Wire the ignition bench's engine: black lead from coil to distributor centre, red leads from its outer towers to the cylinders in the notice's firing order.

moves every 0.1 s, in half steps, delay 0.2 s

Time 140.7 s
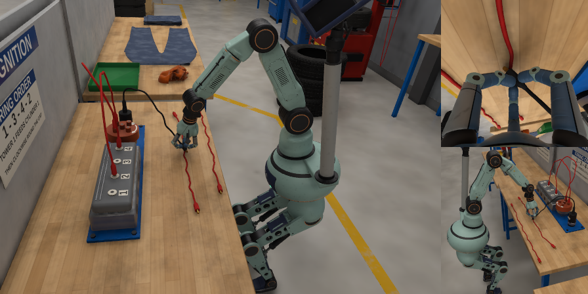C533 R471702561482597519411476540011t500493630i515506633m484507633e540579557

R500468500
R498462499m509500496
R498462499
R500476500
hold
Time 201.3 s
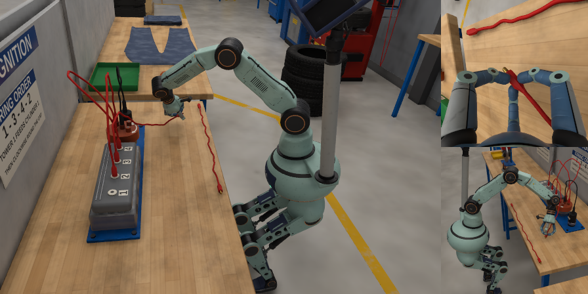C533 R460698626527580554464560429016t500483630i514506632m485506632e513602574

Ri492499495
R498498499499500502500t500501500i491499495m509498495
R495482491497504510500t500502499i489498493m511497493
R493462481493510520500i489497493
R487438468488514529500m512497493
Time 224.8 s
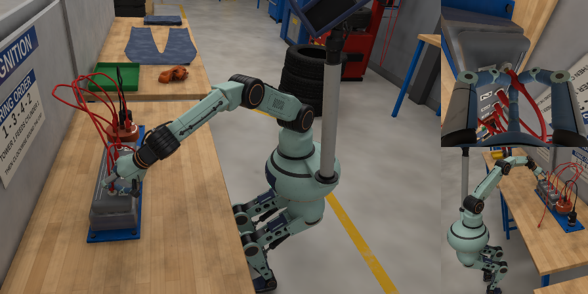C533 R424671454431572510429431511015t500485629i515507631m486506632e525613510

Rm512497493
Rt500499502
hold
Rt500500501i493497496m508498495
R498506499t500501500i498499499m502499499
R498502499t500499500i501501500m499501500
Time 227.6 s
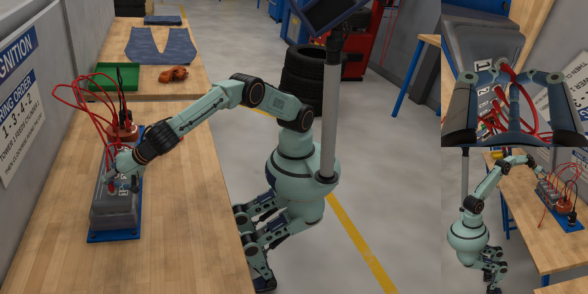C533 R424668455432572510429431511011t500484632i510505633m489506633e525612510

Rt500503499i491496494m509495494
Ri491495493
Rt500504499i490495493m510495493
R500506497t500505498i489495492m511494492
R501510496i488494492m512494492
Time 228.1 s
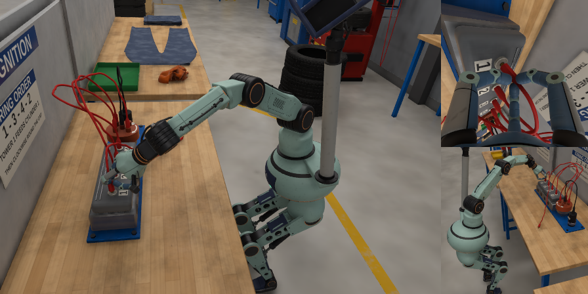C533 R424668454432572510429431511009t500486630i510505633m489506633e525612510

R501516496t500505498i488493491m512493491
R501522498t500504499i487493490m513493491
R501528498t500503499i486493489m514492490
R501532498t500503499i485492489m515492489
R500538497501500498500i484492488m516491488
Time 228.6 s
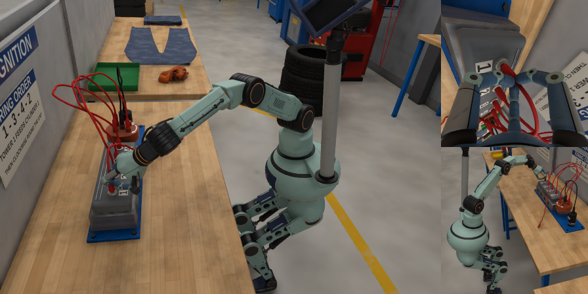C533 R424668454431572510429430511005t500492628i510505633m489506633e526612510

R498542499t500502499i483491488m517490488
R498540499i482490487
R500542500t500502500m518489487
R498542499i481489486m519489486
Ri480488485m520488485
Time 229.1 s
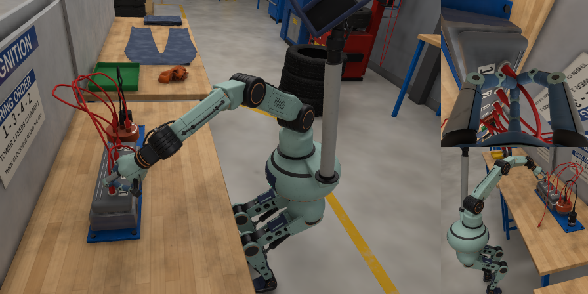C533 R425670454430571510430429511005t500496626i511507633m489507633e526612510

Rm520487484
hold
R498534499t500499502i481488485m519487485
R498526499t500493504i488492490m511492490
R498518499t500485507i501499496m499499496
R500510500t500481508i508504498m492503498
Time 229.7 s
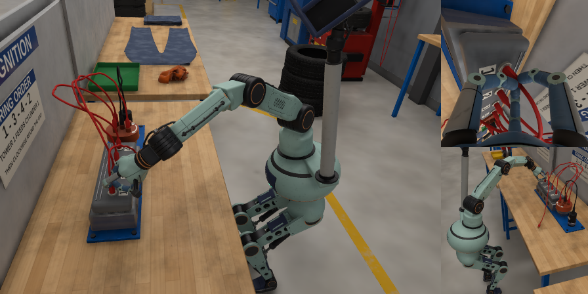C533 R425671454430571510430429511005t500497625i512508634m488508634e526612510

R503498500t500482508i509504499m491503499
R513484497t500491503i508504501m492503501
R529476496t500498500i503501501m497502501
R550472493
R567468498504498498500m501500500
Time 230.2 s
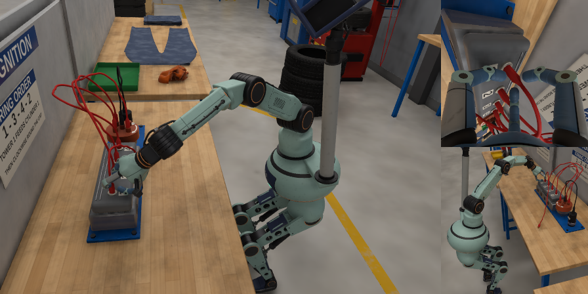C533 R426670454431572510429430511030t500476633i520512632m480511632e526611510

R566468527515496492500
R558474559527492486500
R546488585536486478500
R536500600540484474500
R531506604540484471500
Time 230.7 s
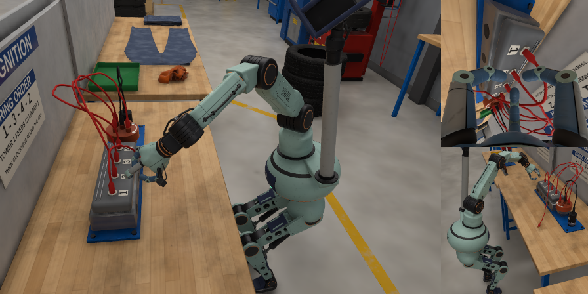C533 R443663462435574517424435497030t500477632i520511633m480512632e535598515

R531506607540484468500
R531504607537482465500
R529504605535482464500
R527506608534482463500
R525510610532480459500
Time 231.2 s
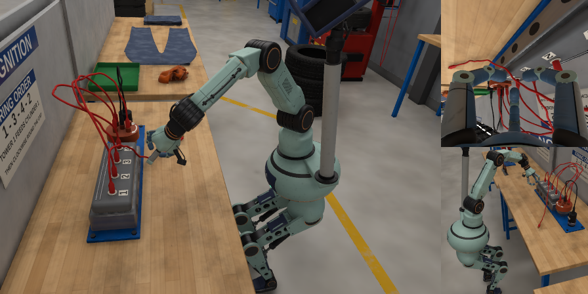C533 R453664490453581535413465465030t500477632i520511633m480512632e538588527

R522512607527480458500
R520512608523482457500
R515514609522482455500
R511518611519480456500
R505522609514482455500
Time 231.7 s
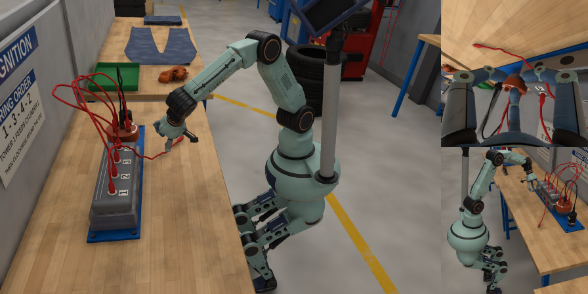C533 R460667521476583550417510445030t500477632i520511633m480512632e539584537

R504524608512482455500
R497526610507482454500
R494528610503482456500
R492530606499484457500
R493534601498484459500
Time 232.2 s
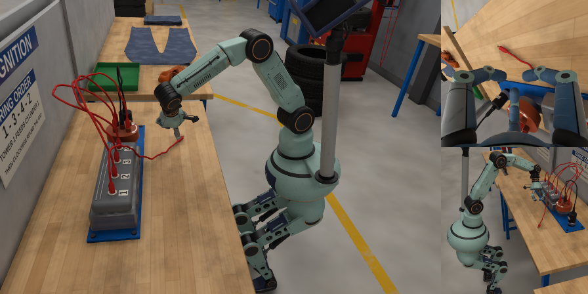C533 R462673551502582557441547434030t500477632i520511633m480512632e533585545

R494542591495486465500
R497552576496490473500
R502562554497494485500
R506566534499496494500
R507562519
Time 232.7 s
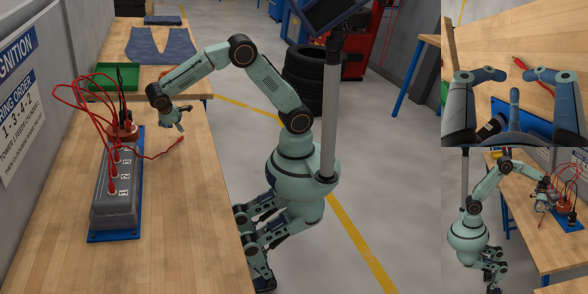C533 R462685575522580555467560427030t500477632i520511633m480512632e522592552

R505548512500500500500
R503526505
hold
hold
hold
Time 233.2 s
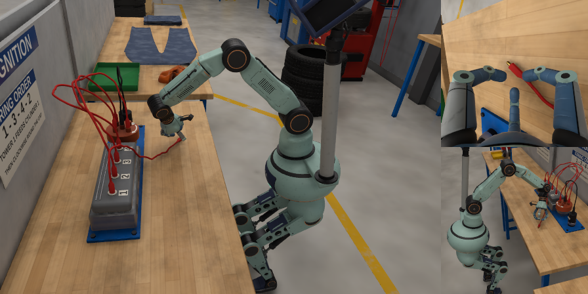C533 R463698580523580555469560426030t500477632i520511633m480512632e517597554

R501512511500502500500
R502526523500504500500
R504532524500504500500
R505534522500504500500
R504530514
R504522508
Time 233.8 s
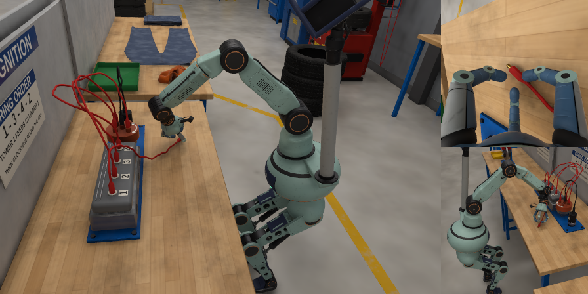C533 R464702583524580555467560427030t500477632i520511633m480512632e515599555

R502512504
hold
hold
hold
R500510500t500505500i495498500m504498500
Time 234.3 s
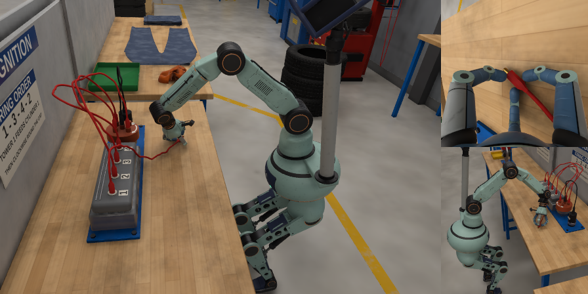C533 R464707585525580554467560427030t500477632i520511633m480512632e513601556

R500520503
R502516501i495498500m504499501
Rt500499500i495499500m504500501
Ri499501500m505499500
hold
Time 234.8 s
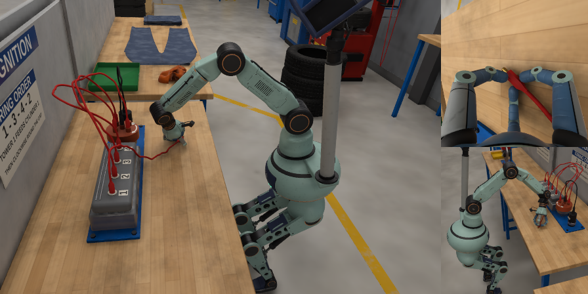C533 R464708585524580554466559427022t500479632i516508633m483508632e513602556

Ri498501499m501502500
Rt500503499i495500498m503501498
Rt500504499i494499498m504501498
R502512504
hold
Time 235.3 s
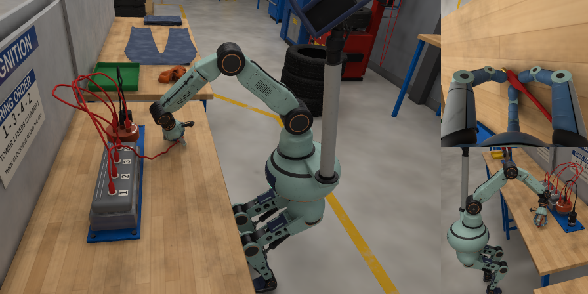C533 R464708585524581554466559427021t500478631i516506632m485505631e513602556

R502510504
R502498504
R502484504
R500472503m505499498
R500464500i494498497m506498497
R500460497i493498496
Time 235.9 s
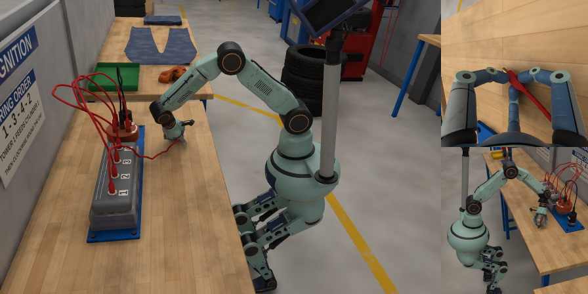C533 R464706586525580554467560427018t500481631i515507632m485507632e514601556

R498460499t500501499m507498496
R500478500i492498496
R500492500t500501500m508498496
hold
R500500500
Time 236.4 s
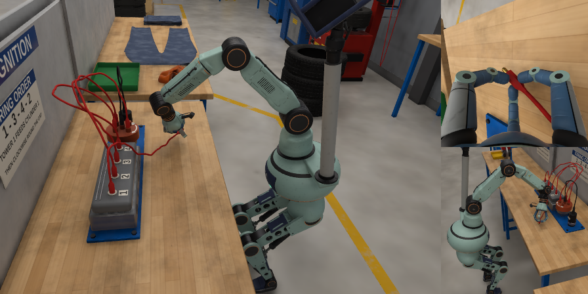C533 R464698586525580554467560427017t500482630i514506632m485506632e517597557

hold
Rm508498495
R496488499494504501500t500503499i490497493m511497493
R488468495486510501500i489497493
R481444492476516504500
R475422489466522506500m512497492
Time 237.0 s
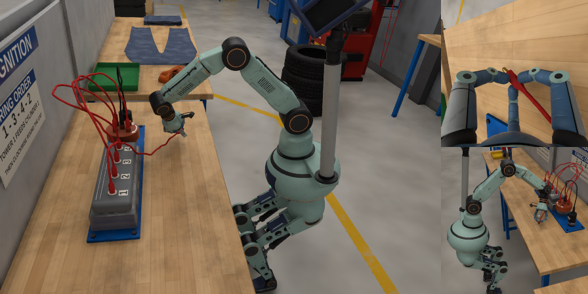C533 R464697585525581553466559427017t500483630i514506632m485506632e518596557

R469406490457522508500
R466400490450518513500i488497493
R462406489446514520500
R456414487444508526500
R446428486443504533500
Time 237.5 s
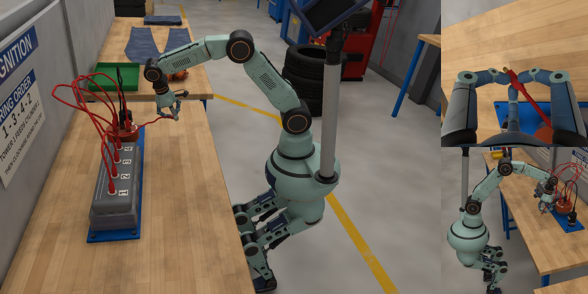C533 R457676582525595518449529419016t500484630i514506632m485506632e523591564

R436444483444502539500m513497492
R429464482447506542500t500500501m513498492
R420484480452510546500
R416498479457516548500i488497492
R415506473463522544500
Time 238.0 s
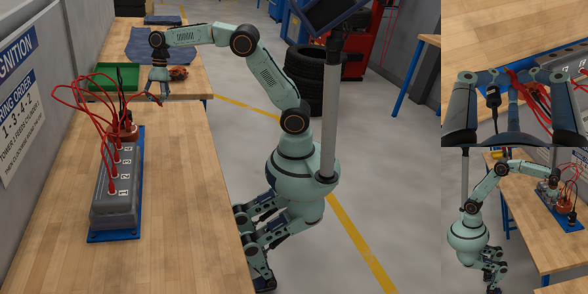C533 R441658576494594467446469422015t500484630i514506632m485505632e527588573

R426512470473522535500
R439520464485518521500i488498492m513498491
R454524462493510512500
R465526463
R478520474m514499491
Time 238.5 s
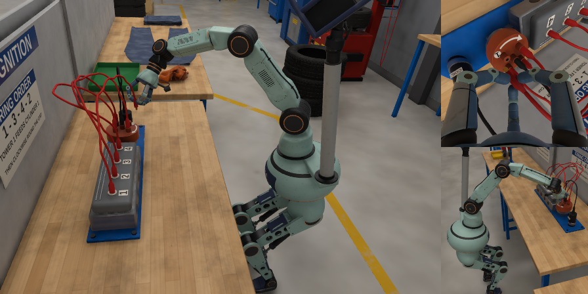C533 R419658568457573447453432444016t500484630i514506632m485505632e525590576

R490510487
R498504496
Rm513498492
hold
Rm513498491
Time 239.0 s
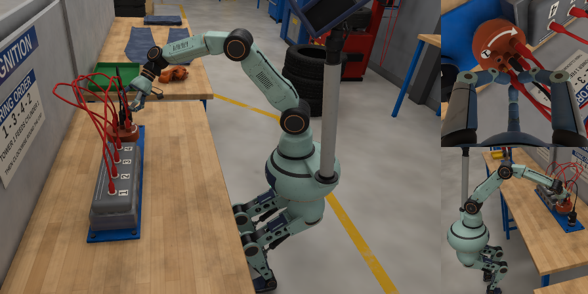C533 R413662562455572447454430445016t500484630i514506632m486506632e521593574

hold
hold
Ri487499492
hold
Rm513499491
